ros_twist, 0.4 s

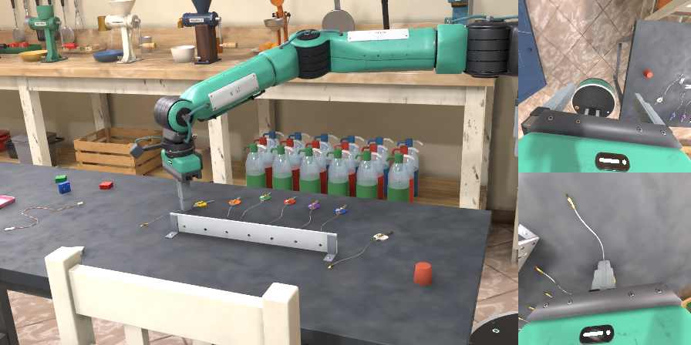R 540 -781 12, -2 0 -100, -48 -87 1, 0. L 623 -33 242, 0 0 -100, 0 -100 0, 110. Camera 1494 23 506, -80 -51 -33, -52 85 -6

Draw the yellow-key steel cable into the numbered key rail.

right_twist: {linear: {x: -0.082, y: 0.022, z: 0.002}, angular: {x: 0.01, y: -0.01, z: 0.61}}
right_gripper: {position: 0.000}
left_twist: {linear: {x: -0.001, y: 0.001, z: 0.001}, angular: {x: 0.00, y: 0.00, z: 0.00}}
left_gripper: {position: 0.110}
